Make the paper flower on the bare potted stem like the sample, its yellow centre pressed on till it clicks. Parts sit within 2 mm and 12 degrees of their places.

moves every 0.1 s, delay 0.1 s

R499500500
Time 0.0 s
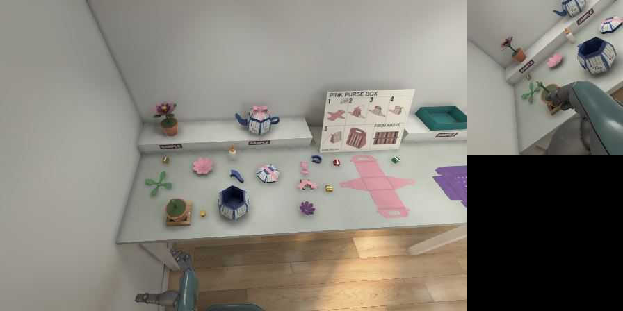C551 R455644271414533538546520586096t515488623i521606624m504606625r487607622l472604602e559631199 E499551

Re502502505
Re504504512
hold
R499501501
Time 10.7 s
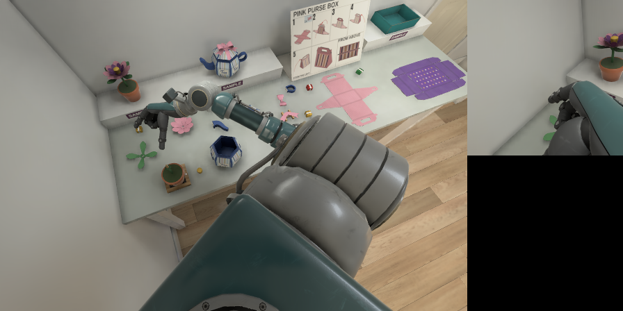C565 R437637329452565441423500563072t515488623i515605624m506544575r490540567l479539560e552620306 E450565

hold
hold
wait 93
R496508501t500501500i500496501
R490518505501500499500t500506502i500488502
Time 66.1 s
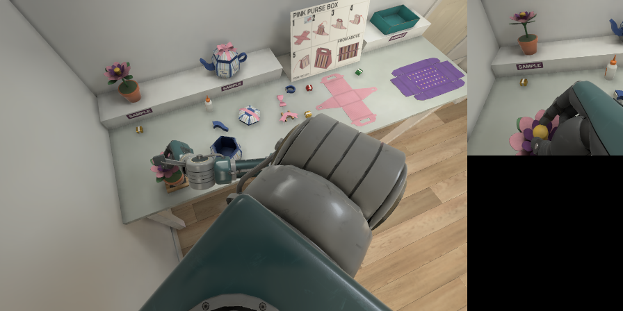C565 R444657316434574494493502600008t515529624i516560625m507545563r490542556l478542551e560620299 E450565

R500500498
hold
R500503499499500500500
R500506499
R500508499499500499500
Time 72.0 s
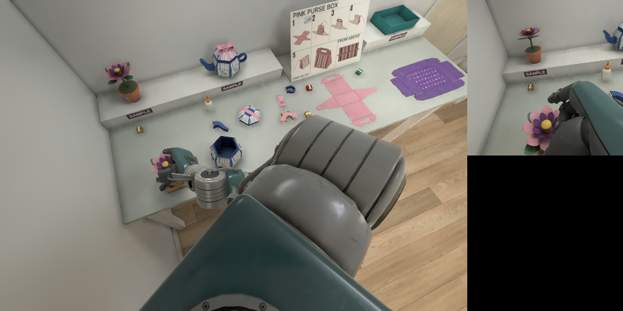C565 R450644302428569496493498600071t515488623i516605624m506544574r490540566l478539559e567619293 E450565

R516491462500500504500l501500500e520494474
R513494470500500503500e516494480
R509496478
R504498488500500501500
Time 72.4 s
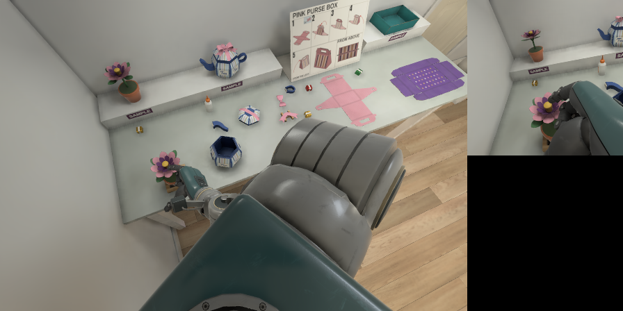C565 R457640288424565496493498600072t516488623i515605624m506544574r490540566l479539559e575618283 E450565

hold
hold
hold
hold
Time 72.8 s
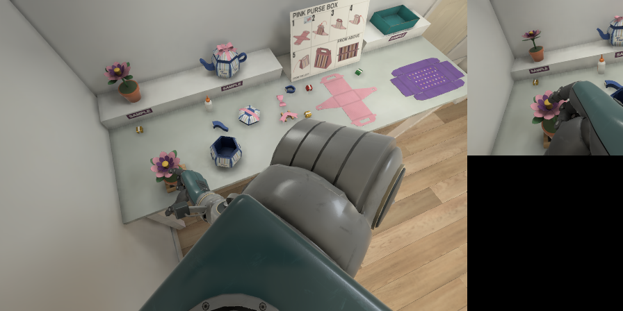C565 R457639286424564496493498600072t516488623i515605624m506544574r490540566l479539559e576617280 E450565

hold
R498501500
hold
hold
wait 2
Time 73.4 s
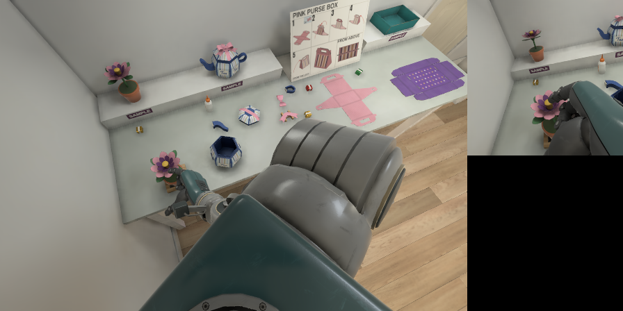C565 R457640287424564496493498600072t516488623i515605624m506544574r490540566l479539559e576617280 E450565

hold
hold
hold
hold
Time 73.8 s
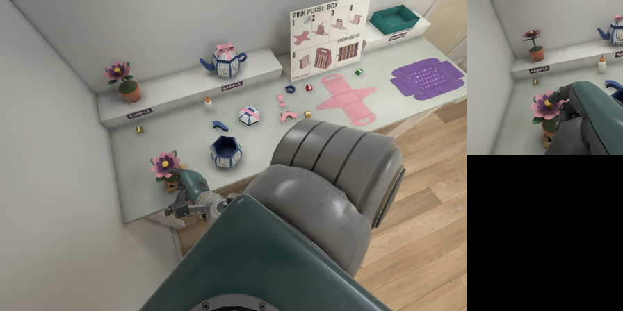C565 R457640287424564496493498600072t516488623i515605624m506544574r490540566l479539559e576617280 E450565

hold
hold
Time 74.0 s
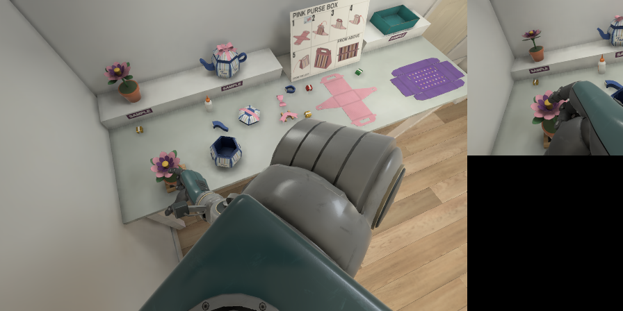C565 R457640287424564496493498600072t516488623i515605624m506544574r490540566l479539559e576617280 E450565

hold
hold
hold
hold
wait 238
done
